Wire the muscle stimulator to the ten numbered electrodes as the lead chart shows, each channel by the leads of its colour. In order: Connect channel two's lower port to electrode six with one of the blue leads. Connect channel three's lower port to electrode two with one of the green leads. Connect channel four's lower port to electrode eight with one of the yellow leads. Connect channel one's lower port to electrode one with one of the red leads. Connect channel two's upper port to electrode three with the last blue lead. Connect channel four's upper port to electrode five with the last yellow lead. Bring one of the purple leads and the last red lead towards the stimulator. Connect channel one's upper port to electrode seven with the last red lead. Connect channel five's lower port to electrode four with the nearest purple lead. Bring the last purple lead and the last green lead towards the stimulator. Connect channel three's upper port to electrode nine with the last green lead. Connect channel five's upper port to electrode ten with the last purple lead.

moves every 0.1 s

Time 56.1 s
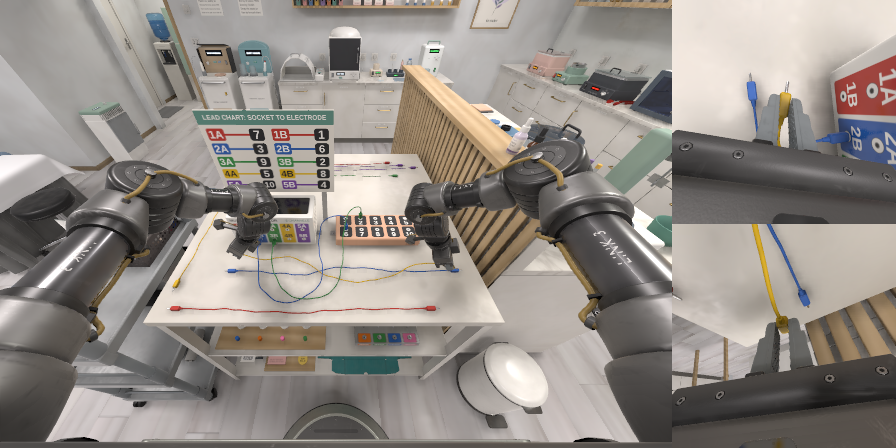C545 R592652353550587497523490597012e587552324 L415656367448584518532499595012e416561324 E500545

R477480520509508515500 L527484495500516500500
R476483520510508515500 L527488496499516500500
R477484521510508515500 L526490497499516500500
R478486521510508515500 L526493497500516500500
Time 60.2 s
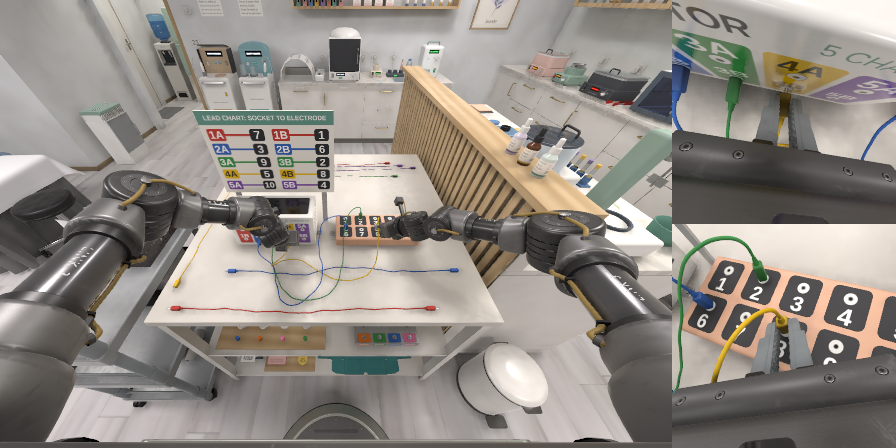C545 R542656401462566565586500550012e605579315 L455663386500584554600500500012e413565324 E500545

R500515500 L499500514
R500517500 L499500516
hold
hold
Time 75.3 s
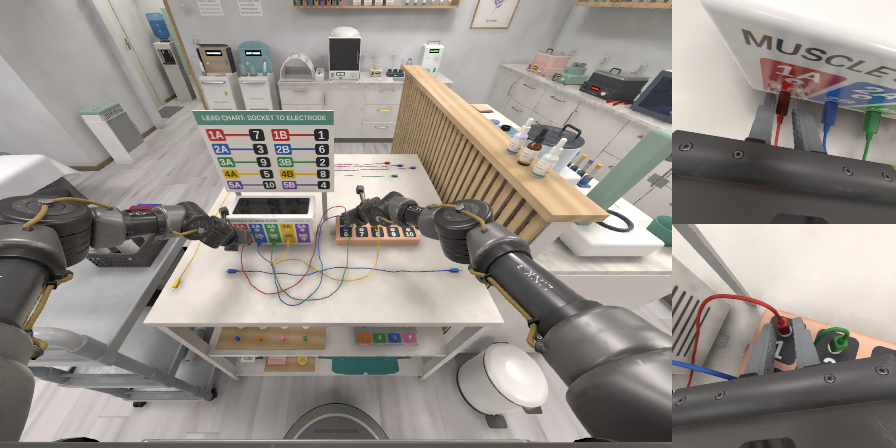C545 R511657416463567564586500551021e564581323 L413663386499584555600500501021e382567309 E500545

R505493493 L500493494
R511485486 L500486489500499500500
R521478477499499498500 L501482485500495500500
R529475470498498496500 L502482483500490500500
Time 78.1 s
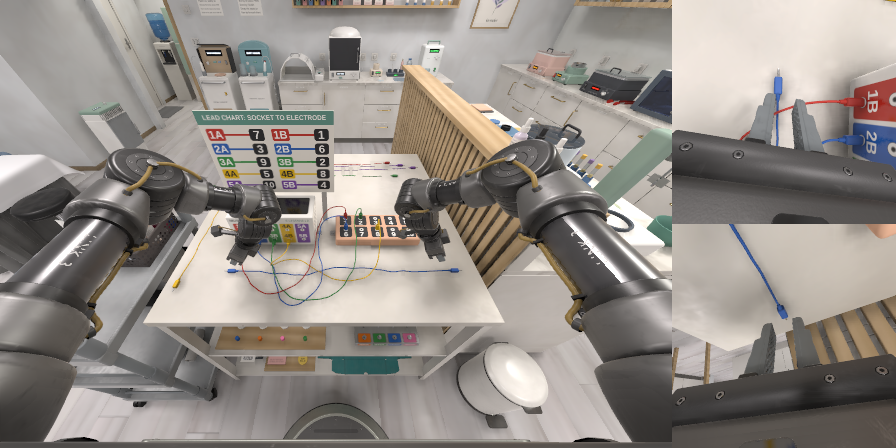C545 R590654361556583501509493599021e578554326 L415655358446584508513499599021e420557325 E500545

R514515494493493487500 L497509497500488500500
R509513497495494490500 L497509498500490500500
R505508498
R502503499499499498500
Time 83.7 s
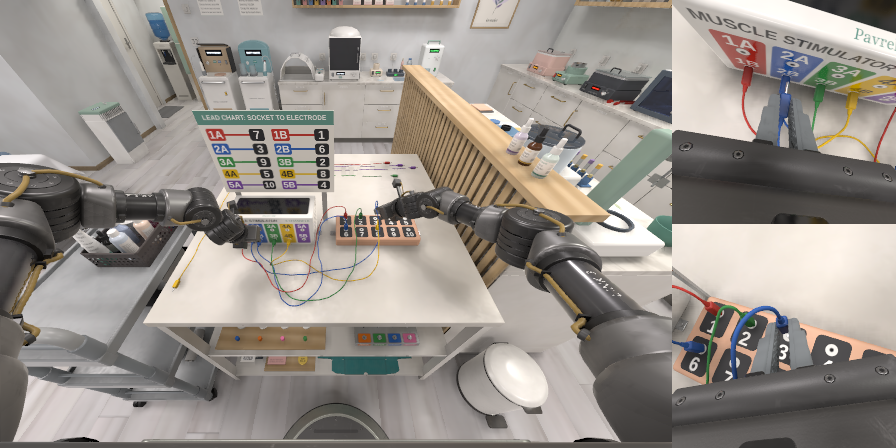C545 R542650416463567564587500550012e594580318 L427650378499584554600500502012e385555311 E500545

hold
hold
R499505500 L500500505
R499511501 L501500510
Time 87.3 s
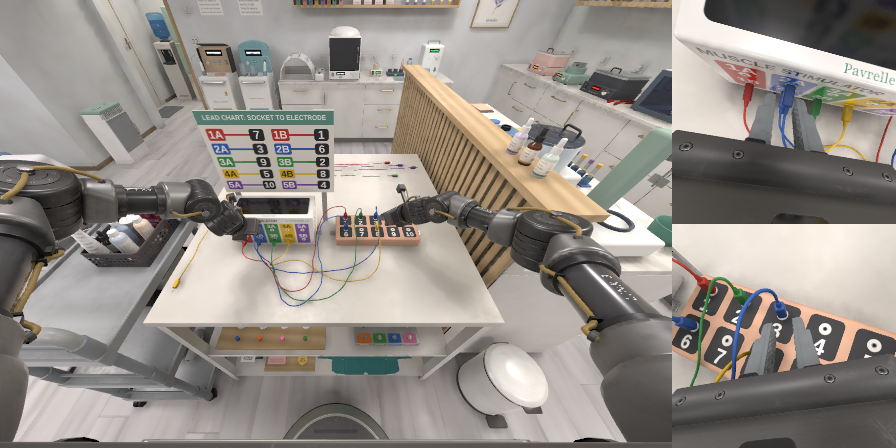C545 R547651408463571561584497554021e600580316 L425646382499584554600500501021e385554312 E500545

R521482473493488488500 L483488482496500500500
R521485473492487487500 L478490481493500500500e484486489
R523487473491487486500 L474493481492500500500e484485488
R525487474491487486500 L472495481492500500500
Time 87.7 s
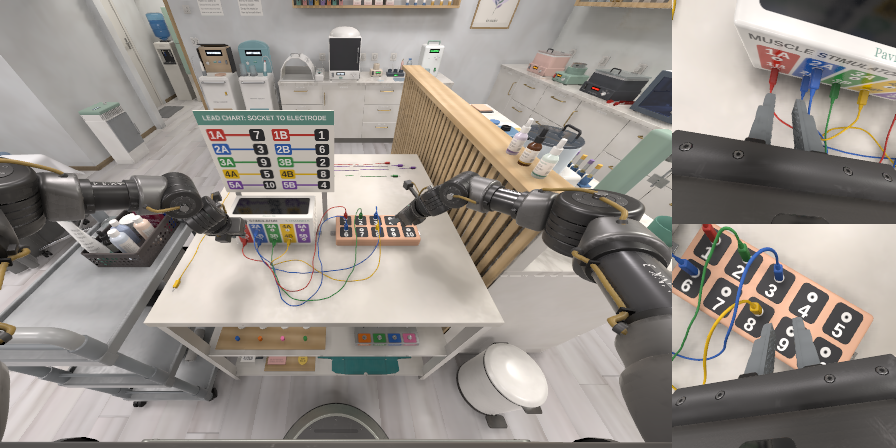C545 R556645397468583546572489569021e608568315 L416643374499589547600500501021e379549307 E500545

R525487473492487486500 L471498481491501500500
R525488472492487487500 L470499481491501500500
R526489472491487487500 L470500482491500500500e484501486
R527489472491488486500 L469501483491500500500e485505487
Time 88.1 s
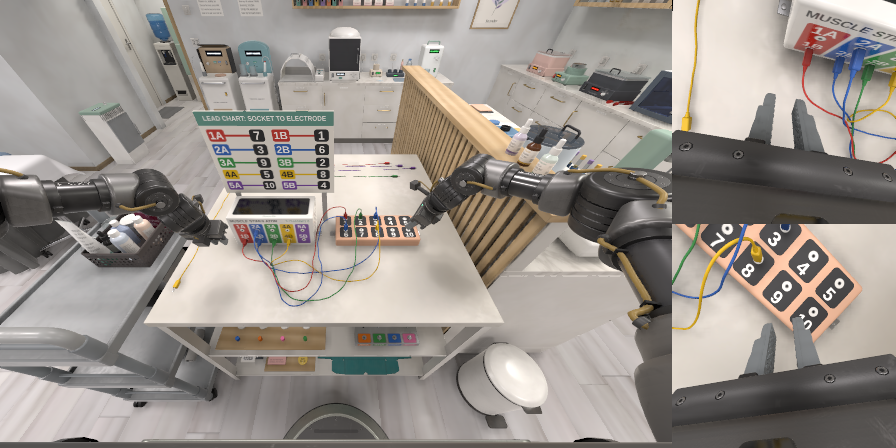C545 R567641386478592532555485582021e612557315 L404643367500594535600500501021e371547301 E500545

R529489471492488486500 L469503484490500500500
R530489469492487486500 L469504484491500500500
R532489467491487486500 L470505484491500500500
R534488466491487486500 L470505484490500500500
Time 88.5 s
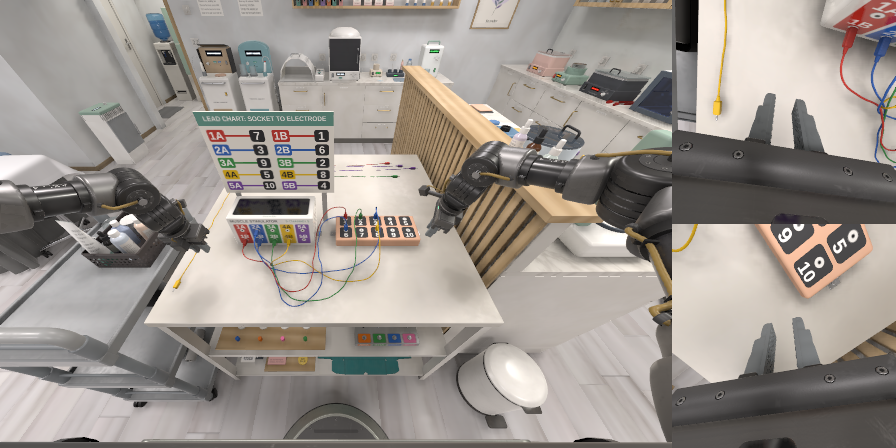C545 R579636373492598519536485592021e616548312 L391645360500598522600500500021e367548296 E500545

R536488464491487487500 L470506485490500500500
R539488462492488487500 L469508485490500501500
R541488460492488487500 L470509485490500501500
R543488458492489487500 L470510485490500500500e500508501
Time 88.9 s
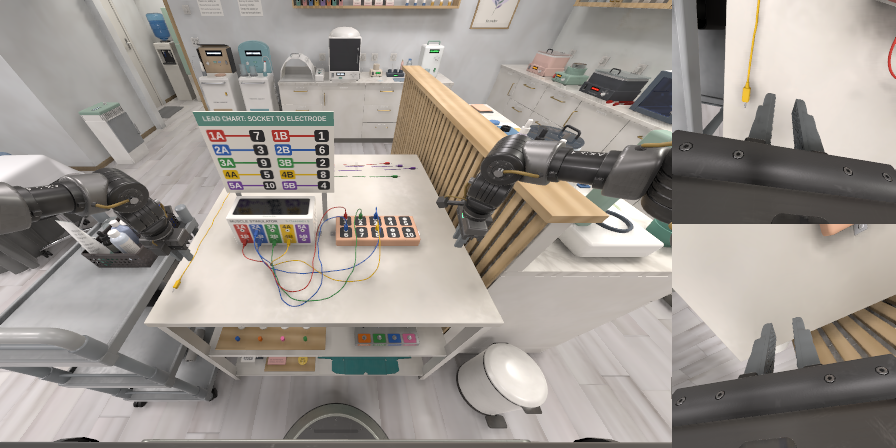C545 R596631357508599508517491598021e622541307 L378648354500600508600500500021e366549296 E500545

R543488458493490488500e517479481 L471511485490500500500e503512504
R543489458494491490500e517476479 L472513486490500500500
R541488460494492491500e521482476 L476513489491500501500
R540490461495494493500e523492474 L481515490491500501500e512516512
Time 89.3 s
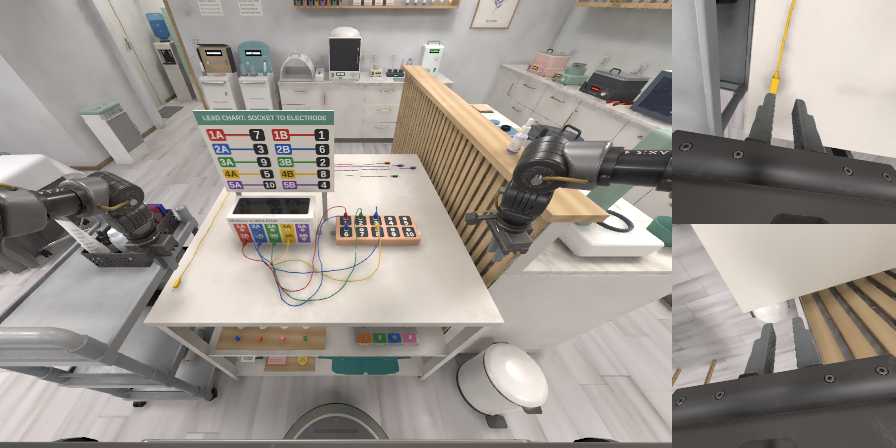C545 R613626340521598503503497600021e631533298 L367653348500600494600500500021e368553298 E500545

R535492467496495494500 L488514494492501500500e514519512
R528495474497497496500 L493513496494501500500e514514512
R515496485498498498500 L496507498497500501500e509505506
R505498495 Le503501503
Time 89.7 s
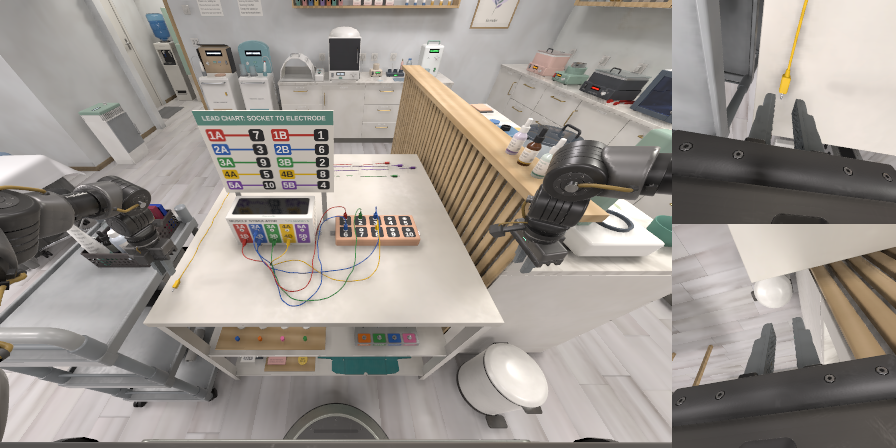C545 R622624331525597501499499600021e638531289 L364657346500599486600500500021e373558302 E500545

hold
L500500501
hold
hold
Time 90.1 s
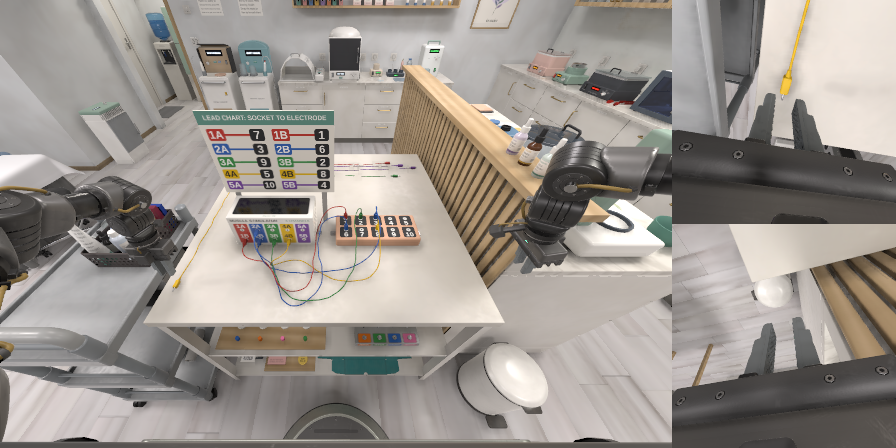C545 R622624331526597500499500600021e638531289 L364657347500599486600500500021e373558302 E500545

hold
hold
hold
L501510499
L502521498500499500500
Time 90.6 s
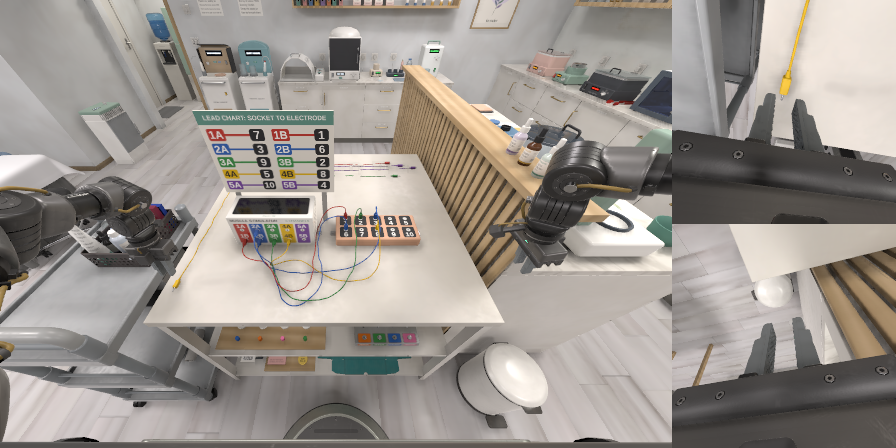C545 R622624331526597500499500600021e638531289 L364659347500599487600500500021e373559303 E500545

L502526497
L500523497500499500500
L500519498
L500515498
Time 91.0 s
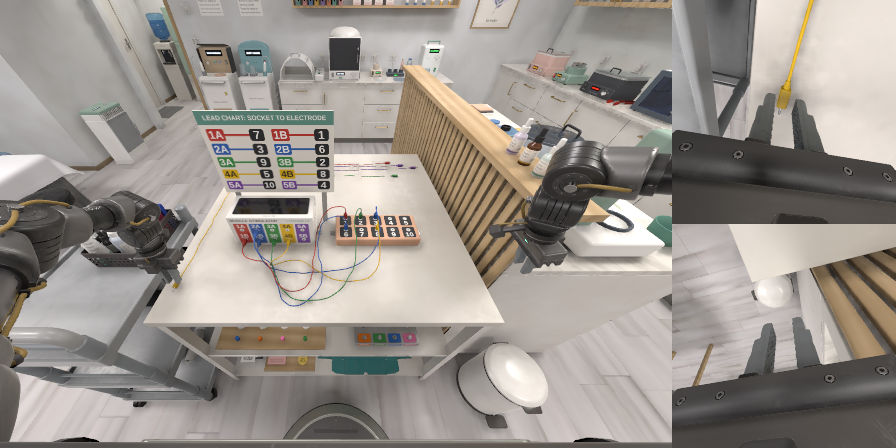C545 R622624331526597500499500600021e638531289 L365668345500599486600500501021e376566304 E500545

L500511498
L500507499
L500503500
hold
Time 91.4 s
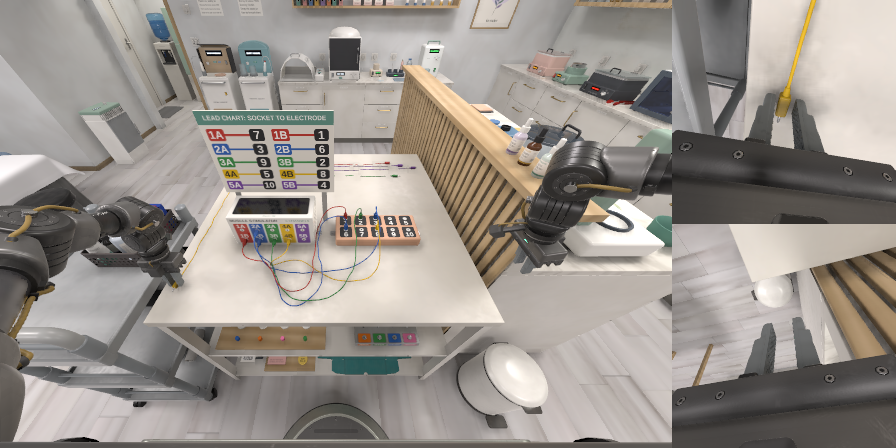C545 R622624331526597500499500600021e638531289 L365672345500599486600500501021e376568304 E500545

hold
L500500500500500500479
hold
hold
hold
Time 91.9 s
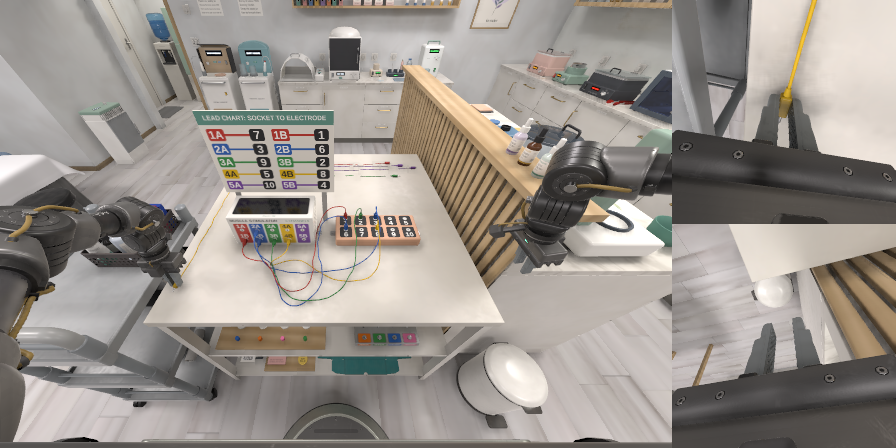C545 R622624331526597500499500600021e638531289 L365672345500599486600500501012e376569304 E500545

L500498499
L500487499
L500474499502500499500
L501460499505500497500
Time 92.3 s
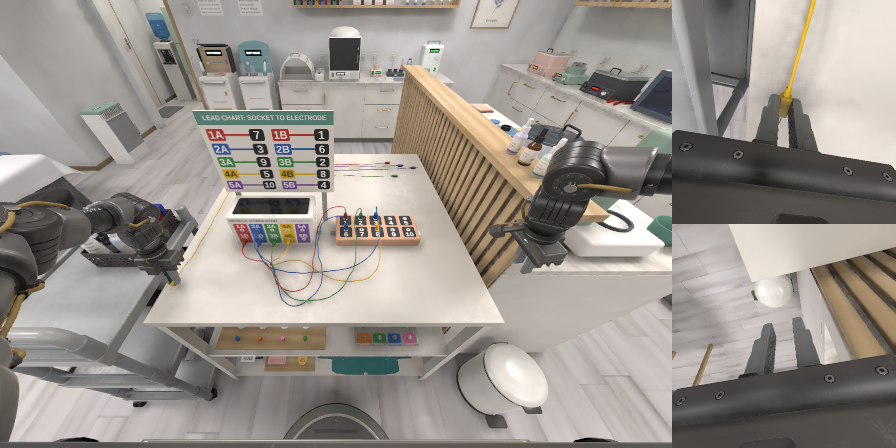C545 R622624331526597500499500600021e638531289 L365667345500599487600500501012e373564302 E500545

L501451497507499496500
L502445496509499495500
R500499499 L502444495511500494500
L502443495512500493500
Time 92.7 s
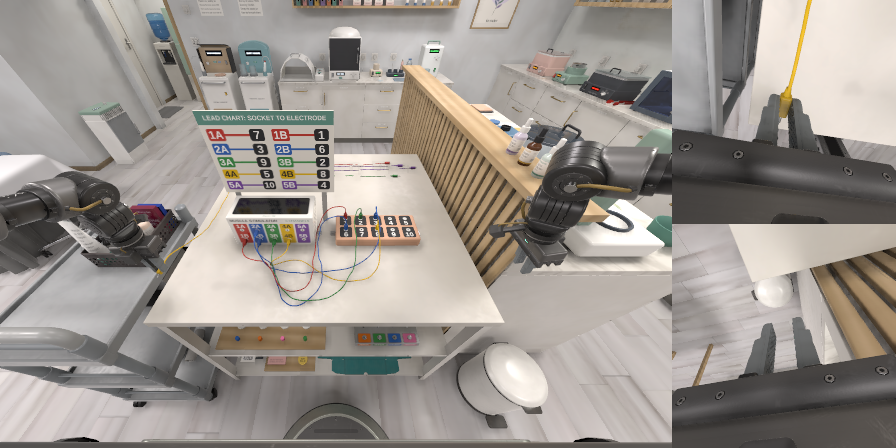C545 R622624331526597500499500600021e638531289 L365645344506600501600494501012e359551287 E500545

L503443495512500493500
L503442495512499493500
L504442494513499492500
L504442494514500492500
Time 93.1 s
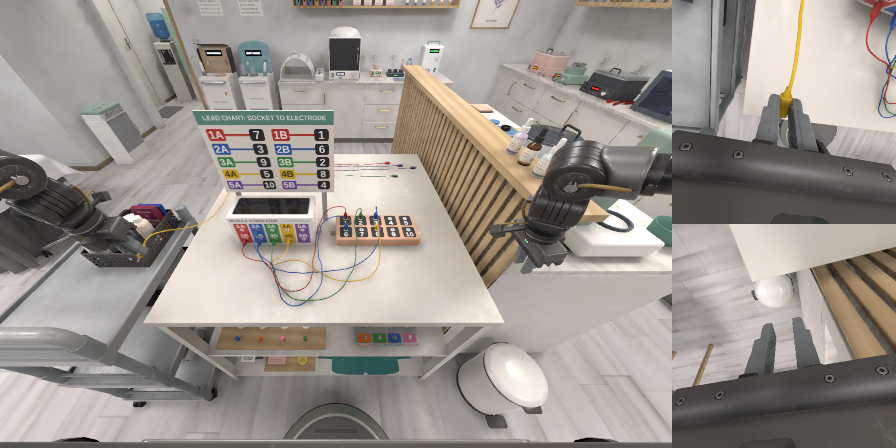C545 R622624331526597500499500600021e638531289 L367620342516597520599484500012e349544268 E500545

L504443493514500492500
L504443493514500492500
L504442494514500492500
L504443494514500492500
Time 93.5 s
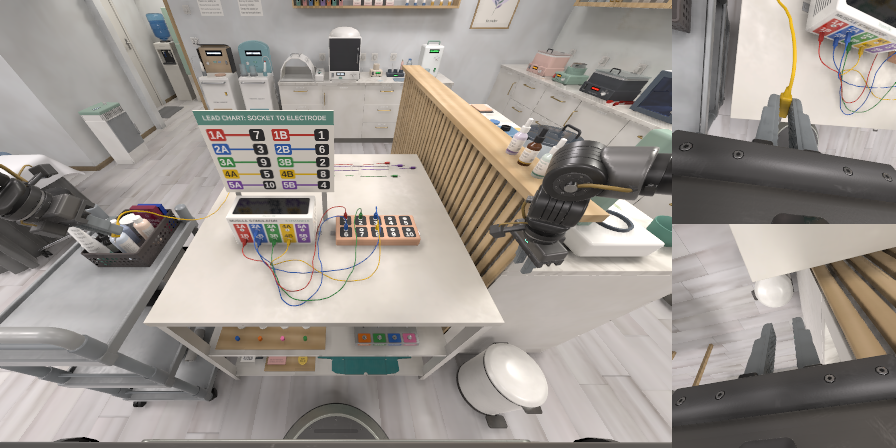C545 R622624331526597500499500600021e638531289 L368596339526588539596474495012e344545252 E500545

L504445494514499492500
L504446493514499492500
L504445493515500492500
L504445493515500492500
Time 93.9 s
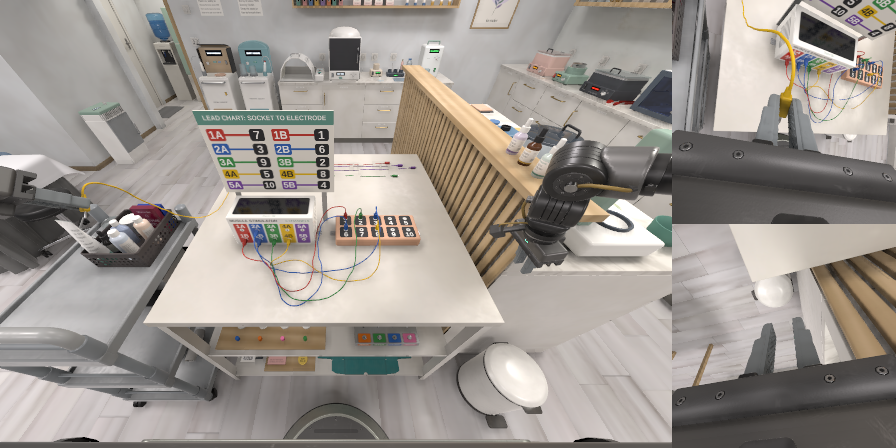C545 R622624331526597500499500600021e638531289 L370573336535575557593465490012e342547242 E500545

L504446494514500492500
L504446494514500493500
L504449494513500493500
L504453495512500493500
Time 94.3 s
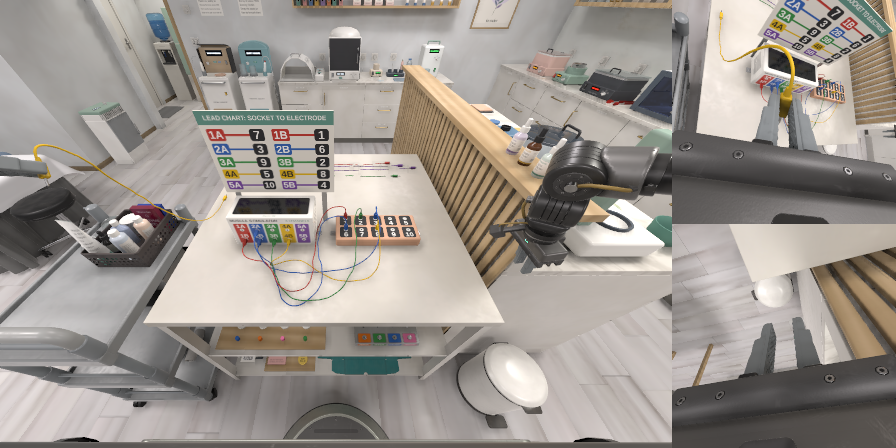C545 R622624331526597500499500600021e638531289 L371551333541558570589458482012e341548236 E500545

L504456495511500494500
L503457495511499495500
L503458495510499495500
L503460496510500495500
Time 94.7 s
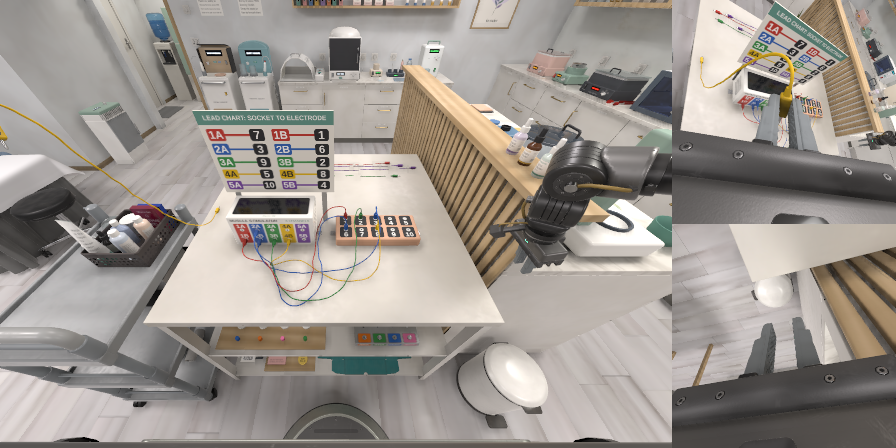C545 R622624331526597500499500600021e638531289 L373533331544543579586454476012e341548235 E500545

L503463496509500495500
L502467497507500496500
L502469497507500497500
L502470497506500497500
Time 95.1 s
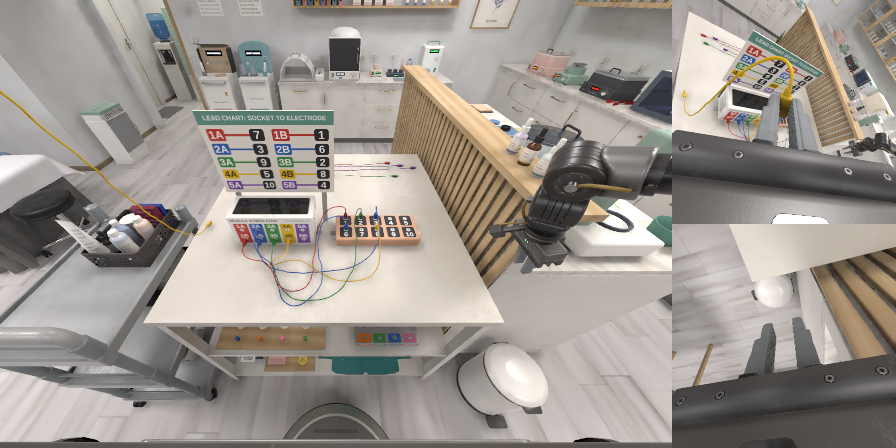C545 R622624331526597500499500600021e638531289 L374518330547531583583452471012e341546236 E500545

L502470497506500497500
L502471498506500497500
L501472498505500497500
L501473498503500498500e502488505
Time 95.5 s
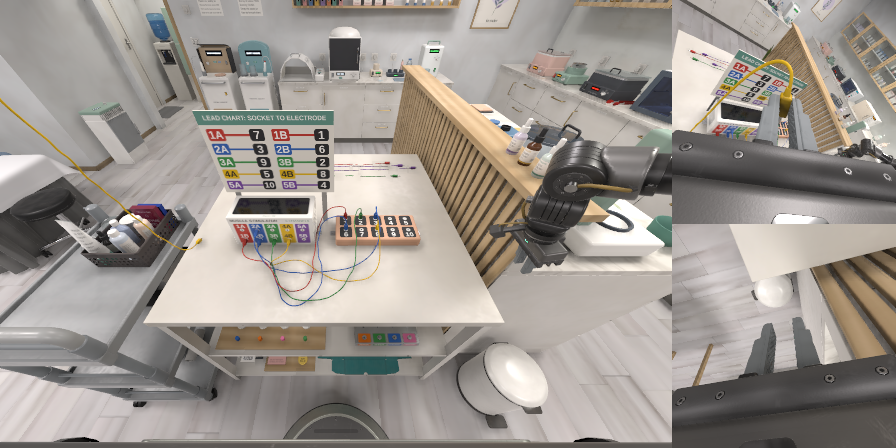C545 R622624331526597500499500600021e638531289 L374506328548523585581451467012e342543238 E500545

L501475498502499499500e503483504
L501477498
L501479498
L501481500
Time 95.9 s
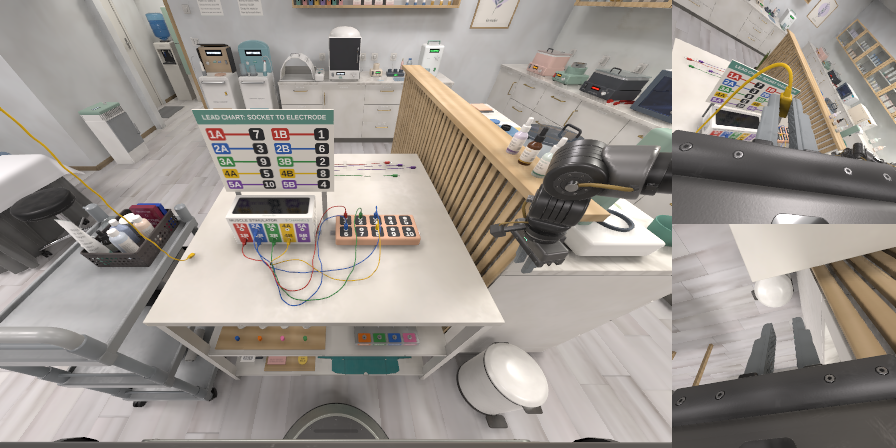C545 R622623331526597500499500600021e638531289 L375496328548521586581451467012e343536240 E500545

L501484500
L500488500
L500491500
hold
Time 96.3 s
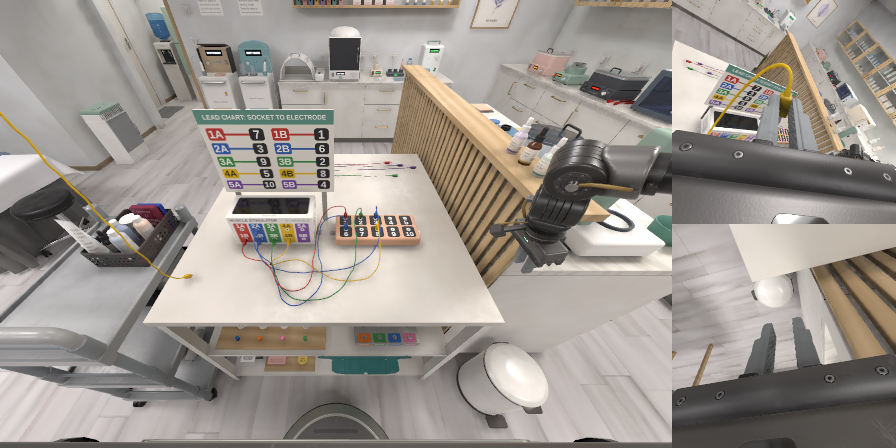C545 R622623331526597500499500600021e638531289 L375491328547521586581451467012e344531242 E500545

hold
hold
hold
hold
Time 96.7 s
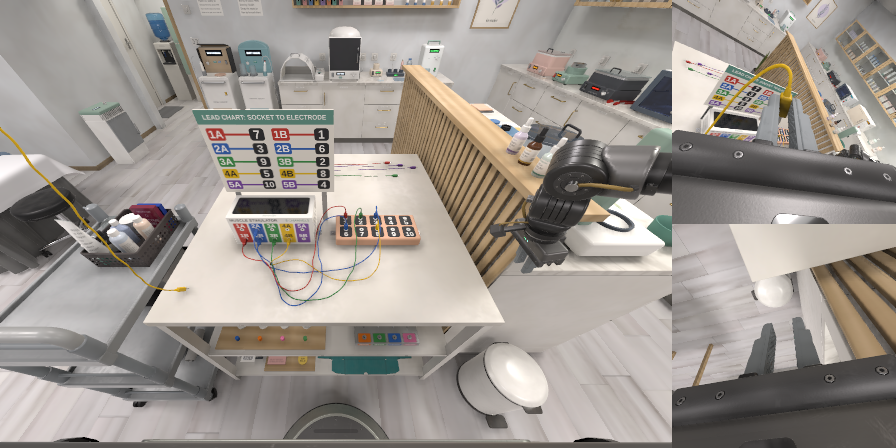C545 R622623331526597500499500600021e638531289 L375490328547521586581451467012e344531242 E500545

hold
hold
L511500500
L523502500
